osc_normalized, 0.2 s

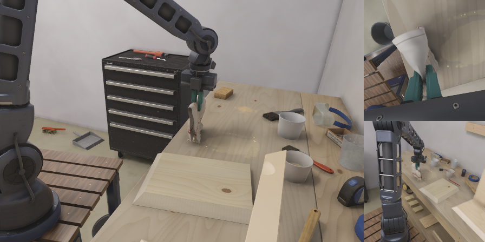R 602 258 1116, -1 0 -100, 99 -17 -1, 8. Camera 680 -585 1471, -13 89 -44, 99 17 4

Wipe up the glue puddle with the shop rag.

[0.128, 0.004, 0.000, 0.000, 0.000, 0.000, 0.90]
